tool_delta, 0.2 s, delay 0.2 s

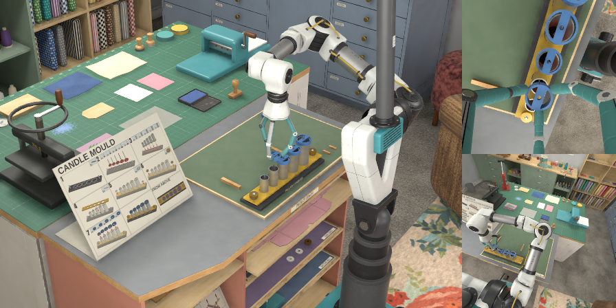R 146 1262 1912, 0 100 0, 62 0 -78, 37, tips 0 -25 199, 22 13 199, -22 12 199. Base. Camera 2275, 0 55 83, 100 -1 0

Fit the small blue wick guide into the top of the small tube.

R499501525499501500485t500506499i492496498m509497498 B500500500
